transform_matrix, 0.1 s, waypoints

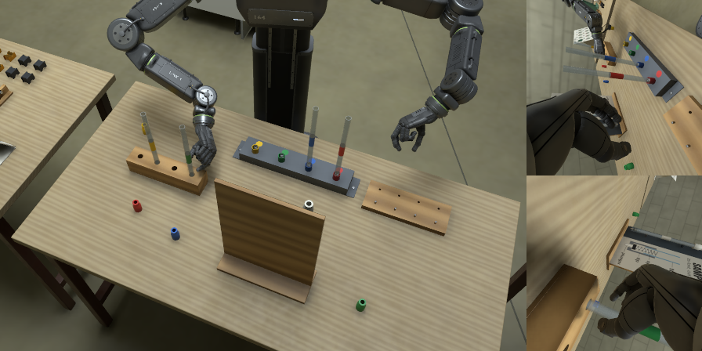R 506 -222 92, 69 -53 -50, 61 79 0, 17, tips 13 18 104, 13 59 106, 5 37 62, -8 34 55, -18 33 50. L 494 372 232, 54 -2 -84, 4 100 0, 28, tips 13 -19 105, 20 -60 105, 5 -60 106, -8 -34 56, -18 -33 50. Base. Camera 1362 63 1287, -57 -5 -82, -9 100 0
right matrix: -0.396 0.608 0.689 0.506 0.299 0.794 -0.529 -0.222 -0.868 -0.003 -0.496 0.092; gripper: 0.017; thumb: 0.013 0.018 0.104; index: 0.013 0.059 0.106; middle: 0.005 0.037 0.062; ring: -0.008 0.034 0.055; little: -0.018 0.033 0.050
left matrix: -0.838 0.039 0.544 0.494 0.031 0.999 -0.024 0.372 -0.545 -0.003 -0.839 0.232; gripper: 0.028; thumb: 0.013 -0.019 0.105; index: 0.020 -0.060 0.105; middle: 0.005 -0.060 0.106; ring: -0.008 -0.034 0.056; little: -0.018 -0.033 0.050
base: 0.000 0.000 0.000

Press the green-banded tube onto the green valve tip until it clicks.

right matrix: -0.396 0.601 0.695 0.516 0.295 0.799 -0.524 -0.229 -0.870 -0.003 -0.493 0.092; gripper: 0.011; thumb: 0.013 0.022 0.104; index: 0.013 0.053 0.105; middle: 0.005 0.037 0.061; ring: -0.008 0.034 0.054; little: -0.017 0.033 0.050
left matrix: -0.844 0.031 0.536 0.494 0.025 1.000 -0.018 0.372 -0.536 -0.001 -0.844 0.232; ring: -0.008 -0.034 0.055; little: -0.017 -0.032 0.049
